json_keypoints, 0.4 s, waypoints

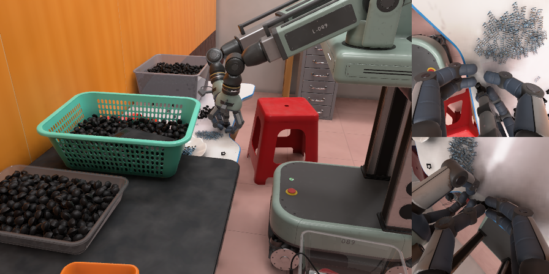R 471 157 24, -28 56 -78, 35 -70 -63, 0, tips 0 -1 141, 12 15 147, -12 16 147. L 471 194 3, 12 -4 -99, 98 -14 13, 9, tips 0 14 130, 12 -12 130, -12 -13 131. Camera 303 1322 540, 18 -88 -44, -98 -20 0
{"right": {"points": [504.7, 89.6, 117.0, 467.9, 164.0, 29.9, 474.8, 150.1, 17.3], "thumb": [0.0, -0.6, 140.9], "index": [11.5, 15.4, 147.0], "middle": [-11.5, 16.1, 146.5]}, "left": {"points": [456.0, 199.2, 121.5, 485.2, 192.2, 4.4, 456.5, 196.2, 0.6], "thumb": [0.0, 13.7, 129.6], "index": [11.5, -12.4, 130.3], "middle": [-11.5, -12.8, 131.2]}}

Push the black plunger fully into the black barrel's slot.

{"right": {"points": [504.5, 90.0, 115.4, 467.4, 165.0, 28.8, 474.8, 150.2, 15.5], "thumb": [0.0, -0.5, 141.3], "index": [11.5, 16.7, 147.6], "middle": [-11.5, 18.9, 147.7]}, "left": {"points": [459.9, 196.5, 120.8, 489.5, 188.9, 3.8, 460.5, 193.1, -0.1], "thumb": [0.0, 13.6, 129.6], "index": [11.5, -12.5, 130.2], "middle": [-11.5, -12.9, 131.1]}}
